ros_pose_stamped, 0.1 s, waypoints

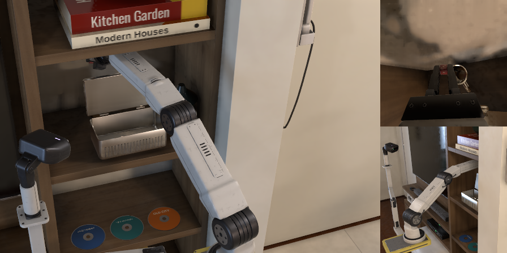R 846 184 214, 77 19 -60, -2 -95 -32, 15. Camera -862 529 1278, 73 -30 -61, -35 -94 4
pose: {position: {x: 0.8464, y: 0.1842, z: 0.2136}, orientation: {x: -0.892, y: 0.078, z: -0.421, w: 0.143}}
gripper: {position: 0.0148}

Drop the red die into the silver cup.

pose: {position: {x: 0.8414, y: 0.1812, z: 0.1845}, orientation: {x: -0.931, y: 0.000, z: -0.353, w: 0.092}}
gripper: {position: 0.0000}
